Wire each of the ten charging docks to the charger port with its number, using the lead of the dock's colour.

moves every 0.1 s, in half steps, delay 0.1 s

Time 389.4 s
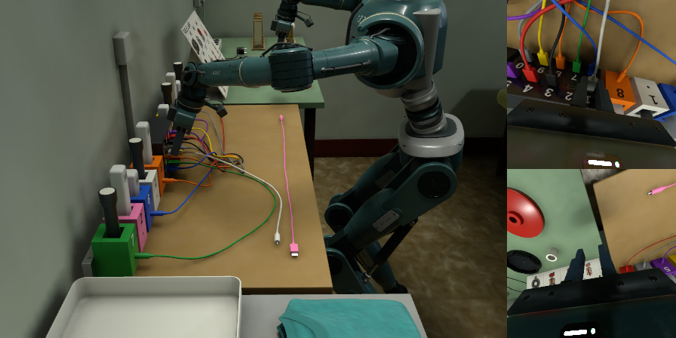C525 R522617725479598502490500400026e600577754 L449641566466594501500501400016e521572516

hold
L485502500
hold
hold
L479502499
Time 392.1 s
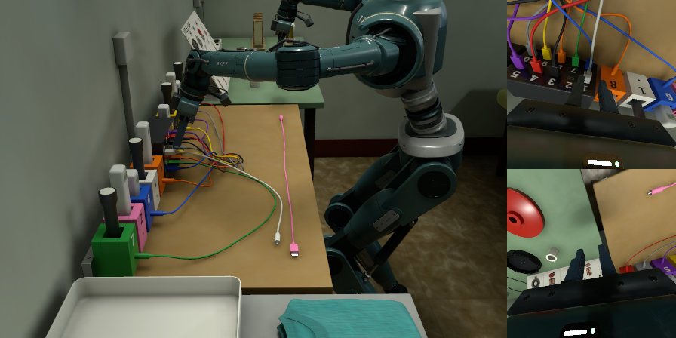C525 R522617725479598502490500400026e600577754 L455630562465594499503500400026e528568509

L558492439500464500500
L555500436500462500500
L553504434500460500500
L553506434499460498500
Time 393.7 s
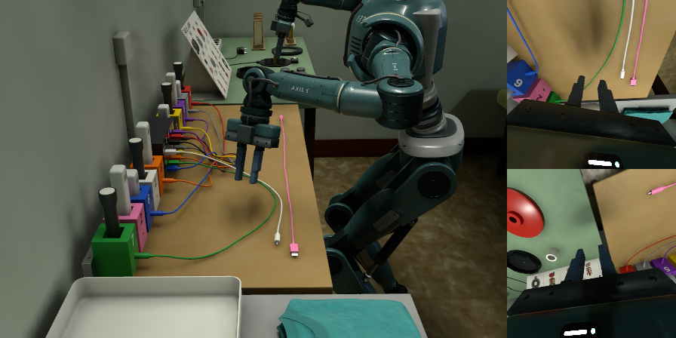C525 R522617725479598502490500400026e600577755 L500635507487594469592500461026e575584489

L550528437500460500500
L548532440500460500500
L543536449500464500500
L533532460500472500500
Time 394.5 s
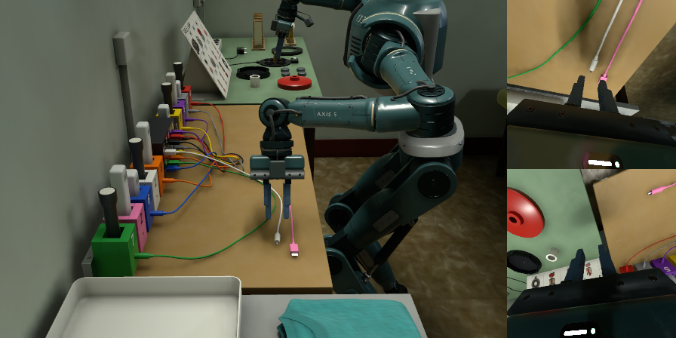C525 R522618725479598502490500400026e600577755 L514645490500594466600500500026e587586489

L501500502500500500500
L501510502502502499494e502510501
L499530502500506500500e500504500
L499546502500508500500e496498499
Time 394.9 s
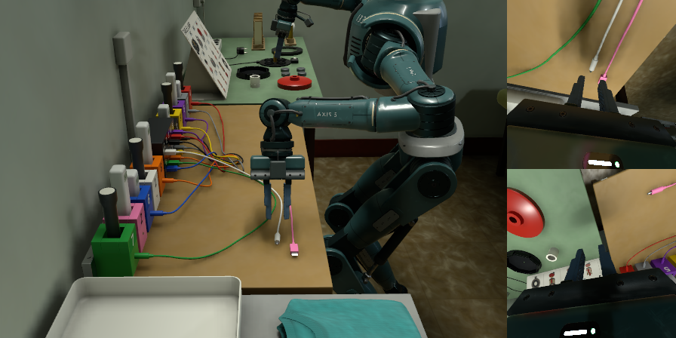C525 R522618725479598502490500400026e600577755 L514648490499594466600500498020e587587490

L499554502500510500500e496498499
L499548502
L501538502
L502524501500502500500
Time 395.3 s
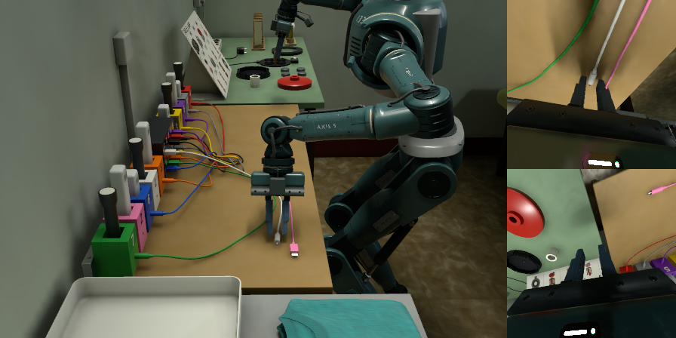C525 R522617725479598502490500400026e600577754 L514658490498594466600500494020e585586489

L500510500
L500504500
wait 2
L500504500500500500480
hold
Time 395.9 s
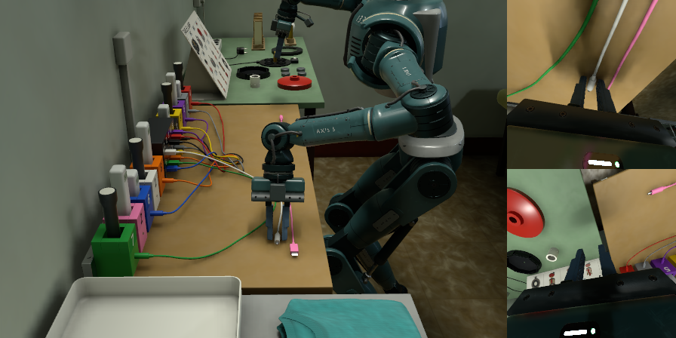C525 R522618725479598502490500400026e600577754 L514658490498594466600500493020e585586489

hold
hold
hold
hold
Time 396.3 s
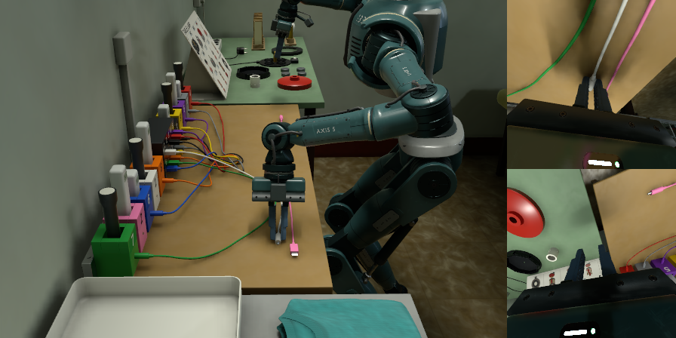C525 R522618725479598502490500400026e600577755 L515658490498594466600499493011e585586489

L496490499
L496468499
L498438501500504500500
L499414504500512500500e521508503
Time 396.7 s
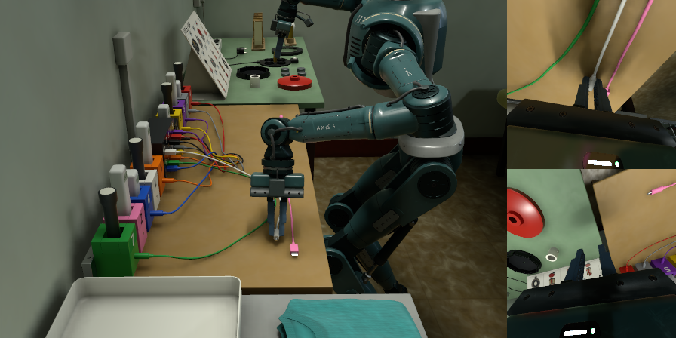C525 R522618725479598502490500400026e600577754 L514652490497594466600500492011e586586489

L495402505500522500500e521508503
L492398508500532500500e515506502
L487398514499538498500e502498499
L483402521500540500500e491496498
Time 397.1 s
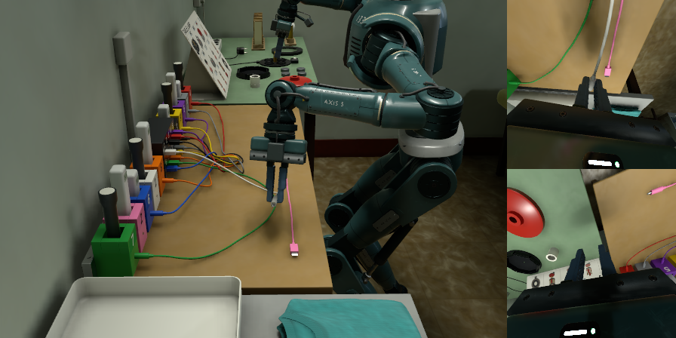C525 R522617725479598502490500400026e600577754 L512631492490594468596500471011e590587490

L471412532500540500500e470496497
L458424544500540500500
L443442557498540501500
L432464565498540501500
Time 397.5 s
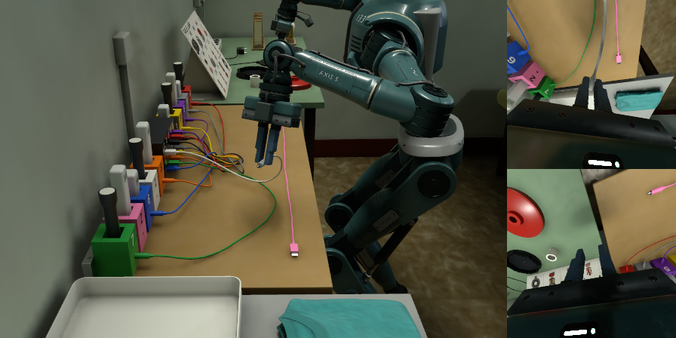C525 R522618725479598502490500400026e600577755 L502613503480594472581500441011e581584489

L425484569500540500500
L421498570502540499500
L420514567500540500500
L421530560500540500500
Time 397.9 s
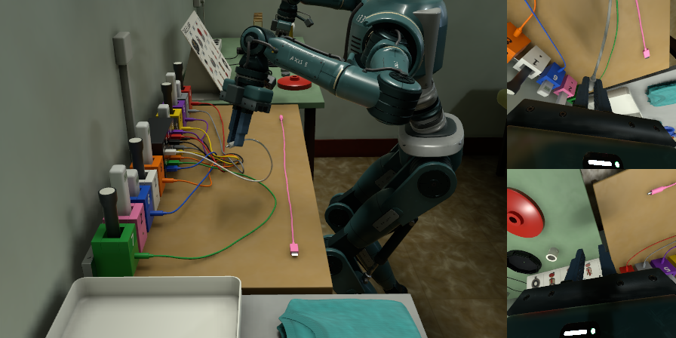C525 R522618725479598502490500400026e600577755 L485614518473594479561499420011e565578490

L422544550501540502500
L424554541501540502500
L426564534501540502500
L429572527501540502500
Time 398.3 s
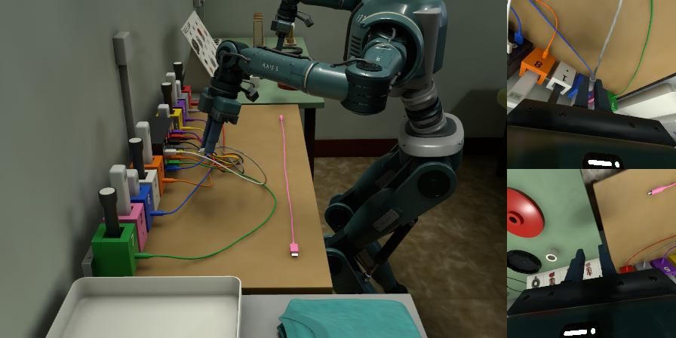C525 R522618725479598502490500400026e600577755 L471624525469594487538500408011e553575494

L433578520500540500500
L438580516500540500500
L446580514501538502500
L455578510501532502500
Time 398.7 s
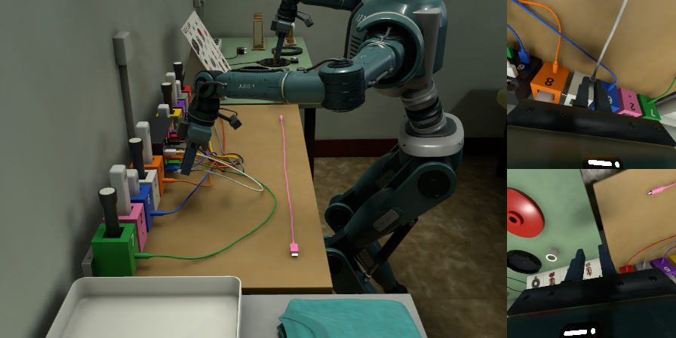C525 R522618725479598502490500400026e601577755 L457643530466594498507500400011e543576498

L466566503501522502500
L475550500500510500500e473504515
L485532500e482498509
hold
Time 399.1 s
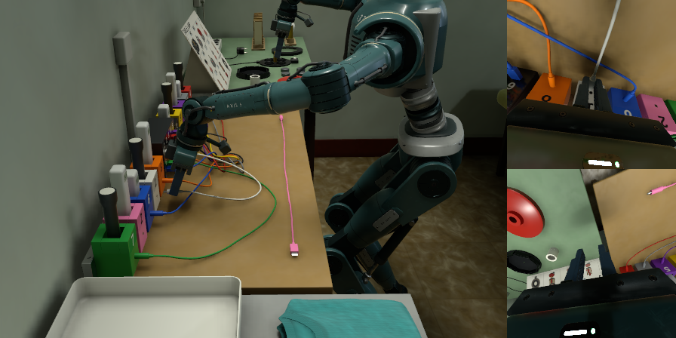C525 R522618725479598502490500400026e601577755 L452653530466594500500500400011e537577502

L499502498
L501500498500500500500
hold
L497502497
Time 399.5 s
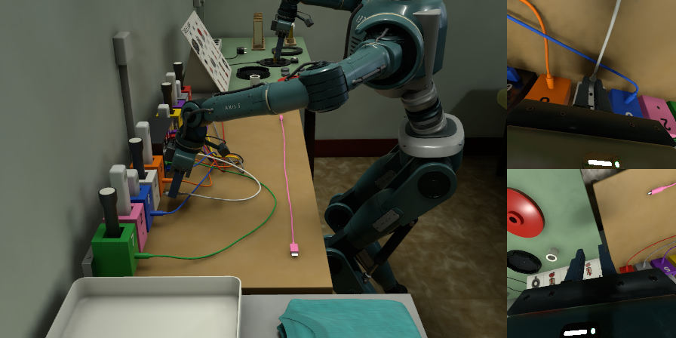C525 R522617725479598502490500400026e600577754 L453653530466594500500500400011e537577502

L493502489
L491502488
L488502493
L487500499
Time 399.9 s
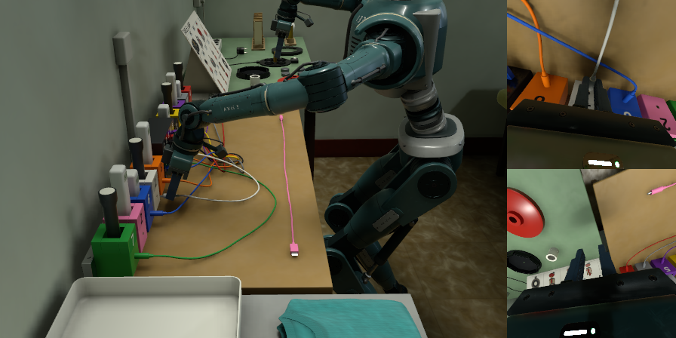C525 R522618725479598502490500400026e600577754 L451653528466594500500500400011e536578502

L486500502
L485500500
L484500500
L482498501
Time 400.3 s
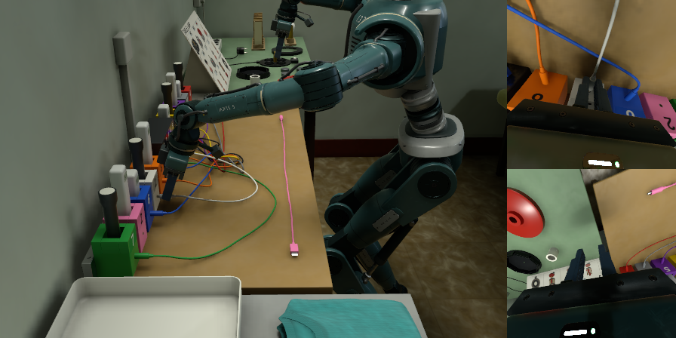C525 R522617725479598502490500400026e600577754 L449653528467595500500500400011e534578504

hold
hold
hold
L481500499
L473500501
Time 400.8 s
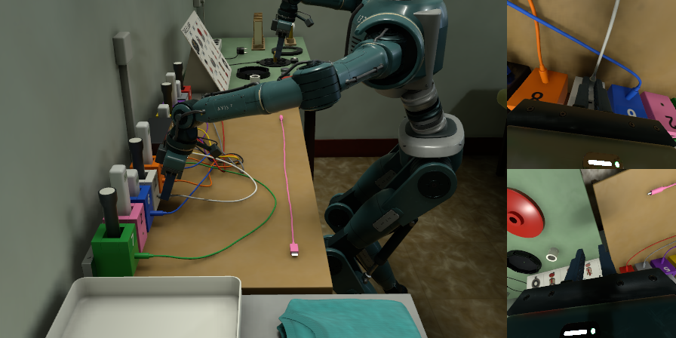C525 R522617725479598502490500400026e600577754 L448653528468595500500500400011e533578505

L475500500
hold
hold
L490500501
L498500501
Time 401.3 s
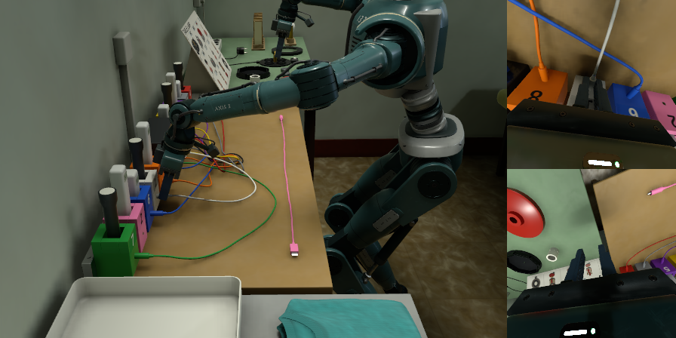C525 R522617725479598502490500400026e600577754 L447653528468595500500500400011e532578505

L502500499
L502500501
L502500501
hold
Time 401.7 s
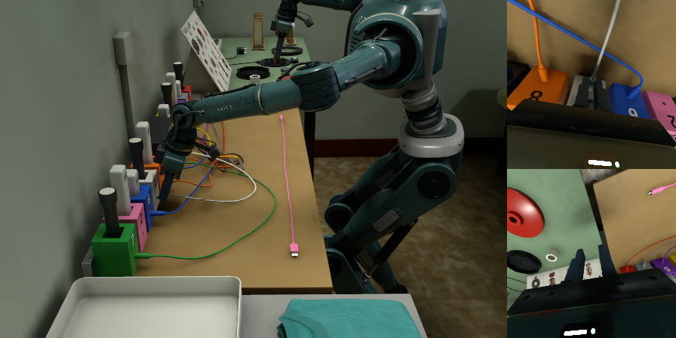C525 R522618725479598502490500400026e600577754 L447653528466594500500500400011e533578504

hold
L504500501500500500515
hold
hold
hold
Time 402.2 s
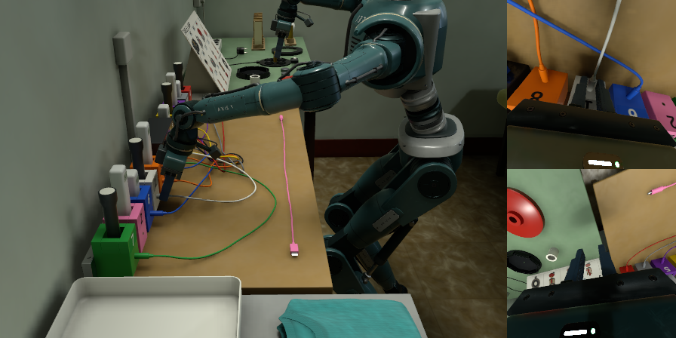C525 R522618725479598502490500400026e600577755 L448653528466594500500500400026e534578504

L504486499
L514462496
L525444493
L534440489500496500500
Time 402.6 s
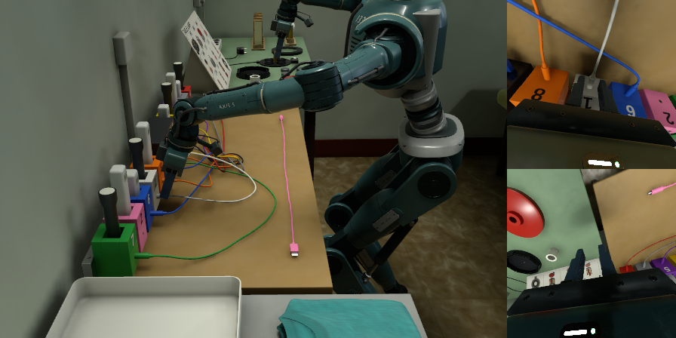C525 R522618725479598502490500400026e600577754 L450646528466594500500500400026e537577501

L543444482500486500500
L550452477500474500500
L554462471500466500500
L557472464499462498500
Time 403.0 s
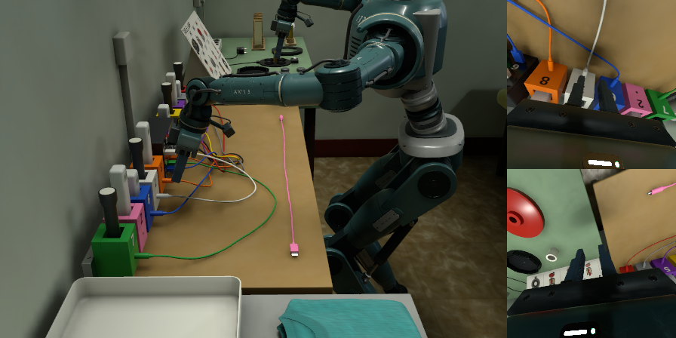C525 R522618725479598502490500400026e600577754 L459636524466594495513500401026e548576496

L560482461501460498500
L562490459502458499500
L563496456500458500500
L561500457500460500500
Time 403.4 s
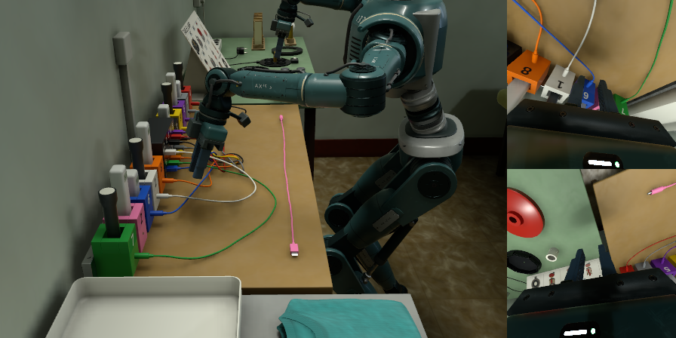C525 R522618725479598502490500400026e600577754 L473633515469594485545500411026e559577492

L561504457500460500500
L563506456499460498500e550512493
L563508456499460498500e548518494
L561510457500460500500e550512493
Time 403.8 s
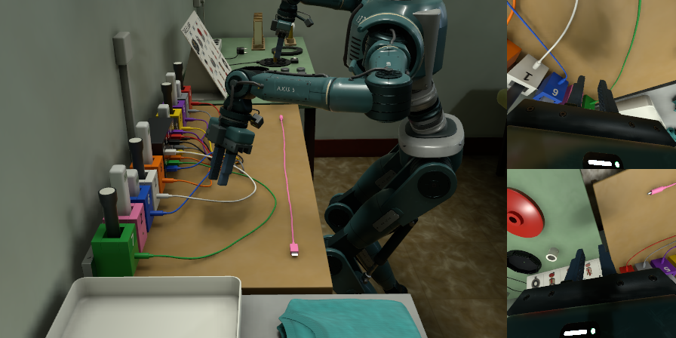C525 R522617725479598502490500400026e600577754 L485633507474594477567500425026e570580489

L561512457500460500500e550508495
L561512457499460498500e547510498
L561512457499460498500
L561514457500460500500
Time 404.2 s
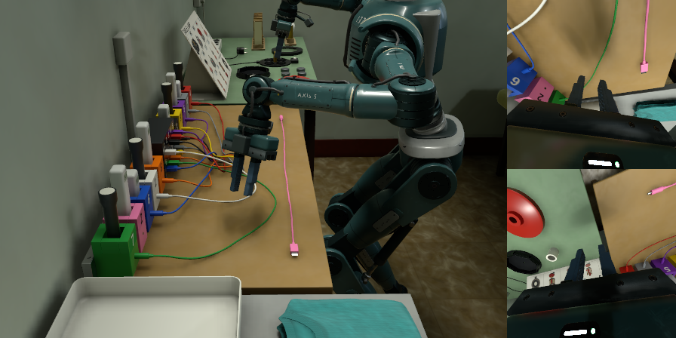C525 R522617725479598502490500400026e600577755 L500636496483594470587500451026e580582489

L562518459500458500500
L560520459500458500500
L560522459500460500500e543510505
L560524459500460500500e545514507
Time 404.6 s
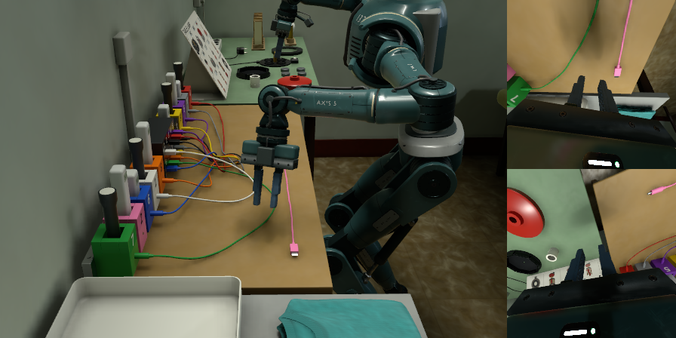C525 R522618725479598502490500400026e600577755 L511639489492594467597500476026e590584490

L555524465502464499500
L546524471499472498500
L530518482499482498500
L513508493
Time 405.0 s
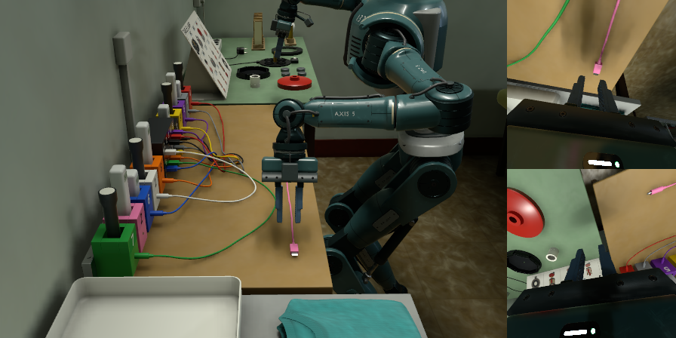C525 R522618725479598502490500400026e600577755 L522645482500594466600500500026e596585491

L503502497
L500500500
hold
L500510500
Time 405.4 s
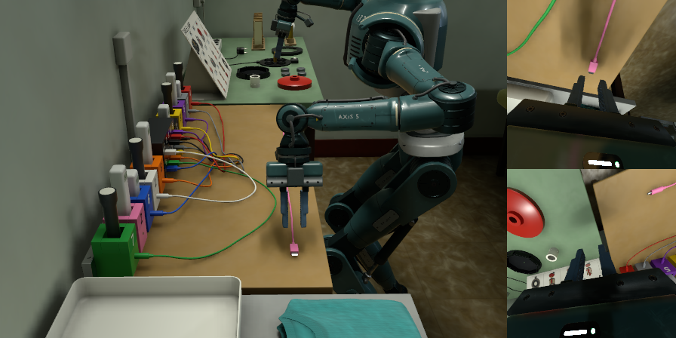C525 R522618725479598502490500400026e600577755 L523645481501594466600500501026e596585491

L499530498500502500500
L499548496500504500500
L501556496500504500500
L501550496e496506499
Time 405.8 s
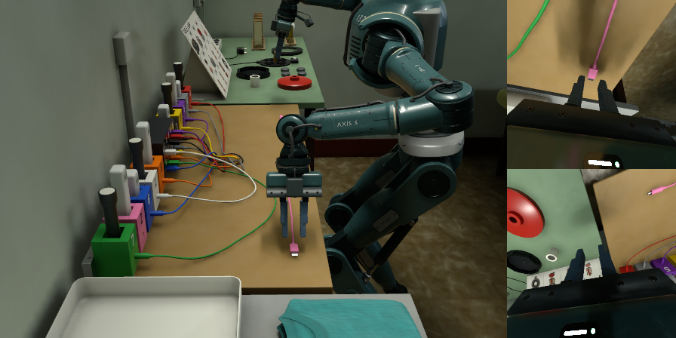C525 R522618725479598502490500400026e600577755 L523655480500594466600499499026e595584490

L499538498501502502500
L500524500
L500510500
hold
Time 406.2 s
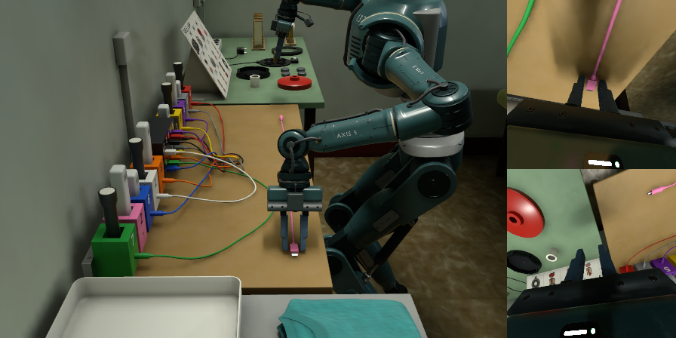C525 R522618725479598502490500400026e600577755 L523658480499594466600500498026e595585490

hold
L502506499500500500474
hold
hold
L494506500
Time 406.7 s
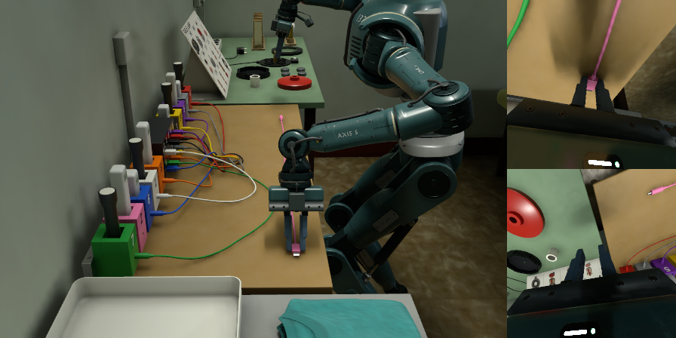C525 R522618725479598502490500400026e600577755 L524658480500594465600500498016e595585490

L494492500
L494468502
L497434505500504500500
L498408509500510500500e522502505
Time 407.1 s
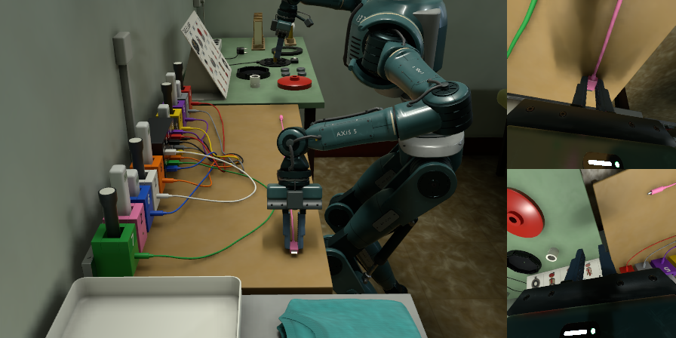C525 R522618725479598502490500400026e600577754 L522652481499594466600500497016e596584491

L495396514500520500500e516500504
L490394523500528500500e509498502
L485396537499534498500e498500499
L480404551499534498500
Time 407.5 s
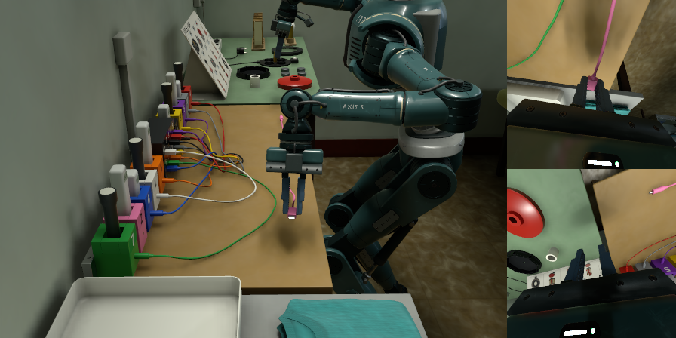C525 R522617725479598502490500400026e600577754 L520630486492594467598501479016e598585491

L472420567499534498500
L464436582500534500500e451476488
Re498500501 L458452592500536500500e441474489
L456468599500536500500
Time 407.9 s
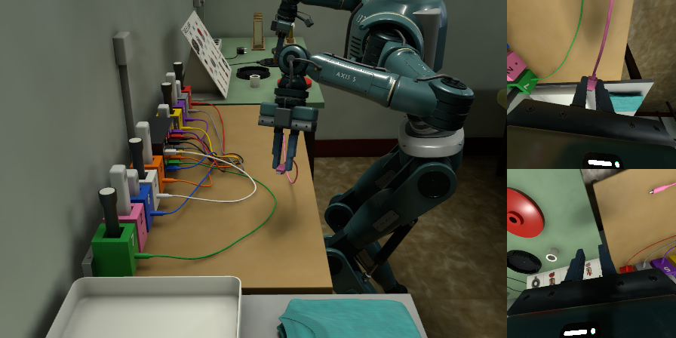C525 R522618725479598502490500400026e600578754 L513615502485594470589500455016e589581489

L452478600500534500500
L452490602500534500500
L450494602500534500500
L448496603500534500500
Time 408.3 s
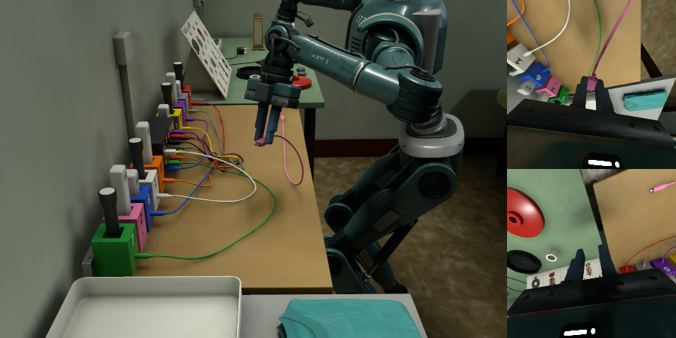C525 R522618725479598502490500400026e600577755 L504612521478594473577500436016e570577489

L446500601502534499500
L444504600502534499500
L441508598501534502500
L438512595501534502500e412488542
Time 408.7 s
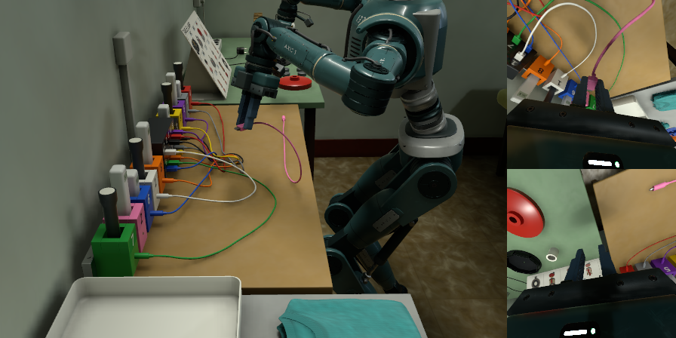C525 R522618725479598502490500400026e600577755 L493613542473594480559500419016e549575495

L433518590500536500500e417488545
L429520585500536500500
L423530578500534500500
L418538567502534501500
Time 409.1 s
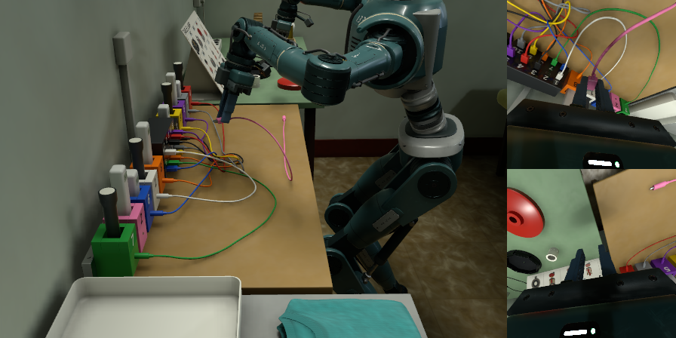C525 R522618725479598502490500400026e600577755 L479617561469594487536499407016e532574505

L416548557502536501500
L418556549501536502500
L426564540501532502500e463516539
L439568527501528502500
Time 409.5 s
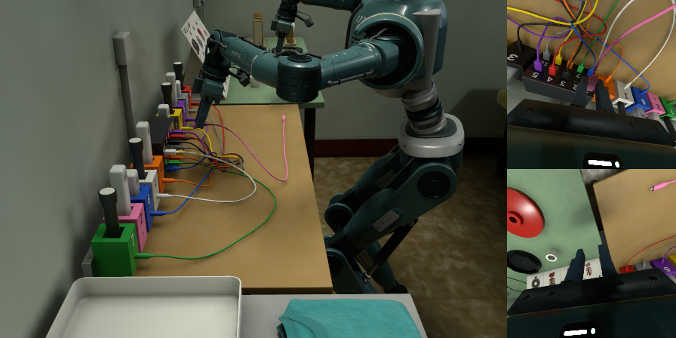C525 R522618725479598502490500400026e600577755 L461627573467594496512500401016e522577515

L454562514501520502500
L470552506500510500500
L484532500
L493514498
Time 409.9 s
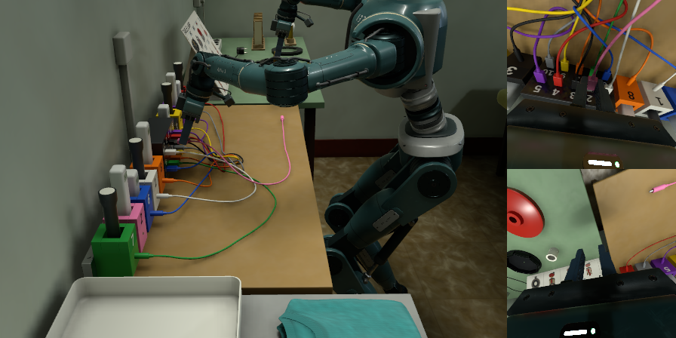C525 R522618725479598502490500400026e601577755 L453640577466594500500500400016e519581519

hold
hold
hold
hold
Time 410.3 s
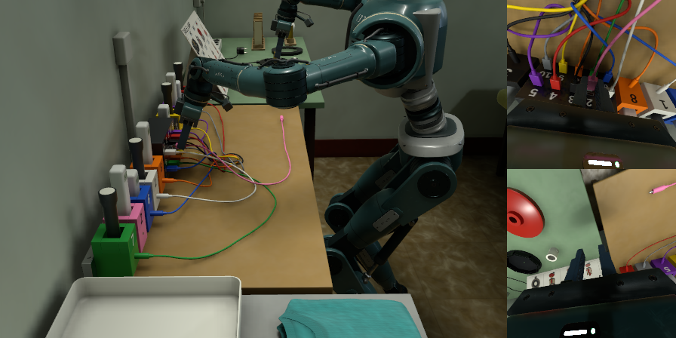C525 R522618725479598502490500400026e601577755 L452640576466594500500500400016e519581519

hold
L497500495
L492502492
L488502493
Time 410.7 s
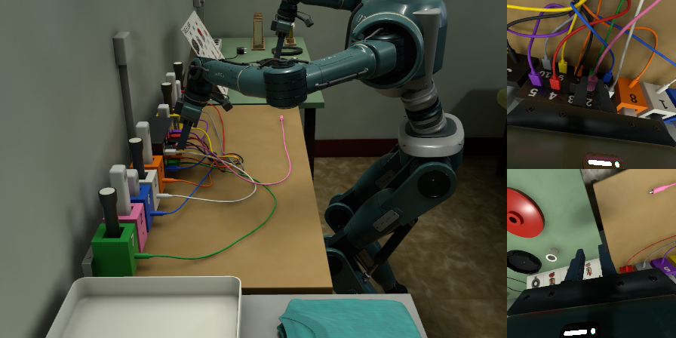C525 R522618725479598502490500400026e601577755 L452640576466594500500500400016e519581519

L487502497
L485500500
L485500500
L485500500
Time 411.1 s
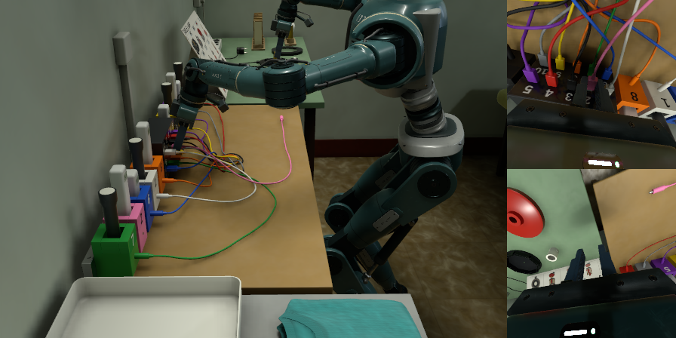C525 R522618725479598502490500400026e601577755 L449641575466594500500500400016e518581520

L484500500
hold
hold
hold
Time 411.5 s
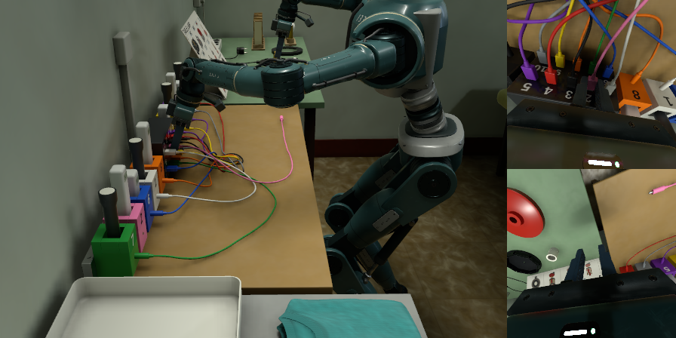C525 R522617725479598502490500400026e601577755 L448641575467595500500500400016e517581521

L481500499
L473500501
L475500500
hold
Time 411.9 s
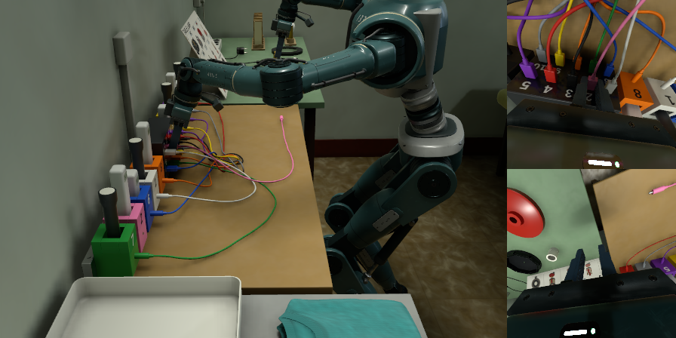C525 R522617725479598502490500400026e601577755 L447641575468595500499499400016e517582522

hold
L490500501
L498500501
L500500500
L504500501
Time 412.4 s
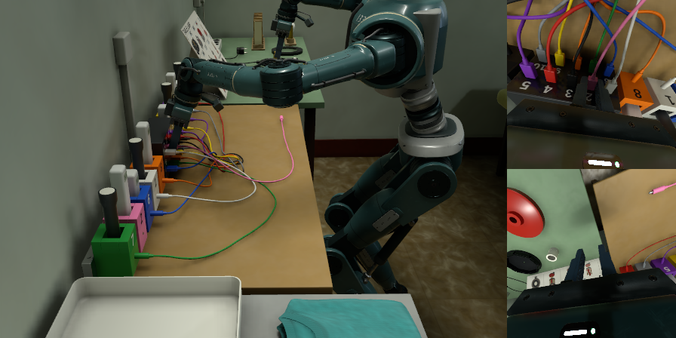C525 R522618725479598502490500400026e601577755 L447641575467594500500500400016e517582521

hold
hold
hold
L504500501500500500510
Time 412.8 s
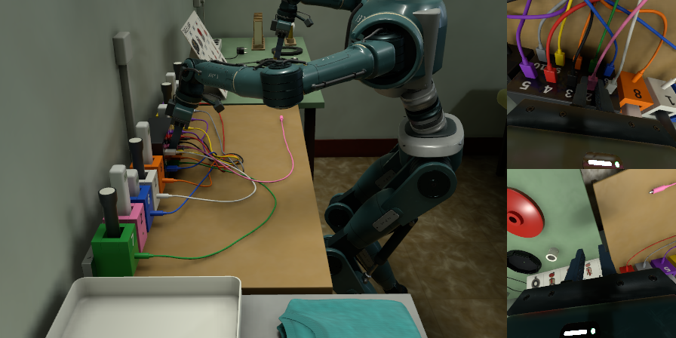C525 R522618725479598502490500400026e601577755 L447641575466594500500500400017e517582521

hold
hold
L500500500
L505486503
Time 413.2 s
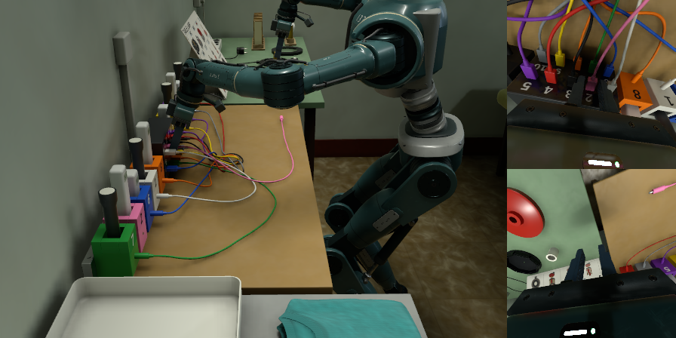C525 R522618725479598502490500400026e601577755 L448641575466594500500500400026e518582521

L516460506
L534444518500504500500e506474490
L551444538500508500500e502472493
L563458558500516500500
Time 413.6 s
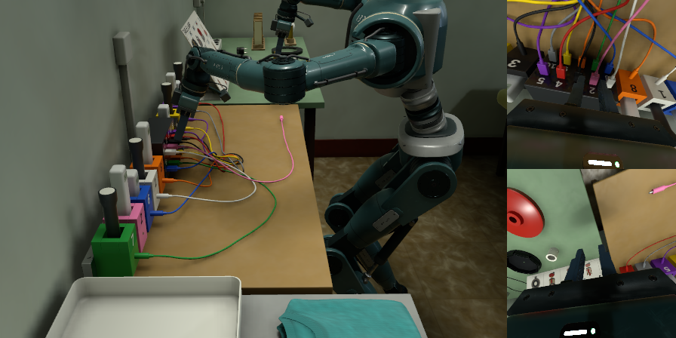C525 R522618725479598502490500400026e601577755 L454631579465594501497500400026e519577519

L566478571499528498500
L565492580499536498500
L564502585500540500500
L562506587500540500500
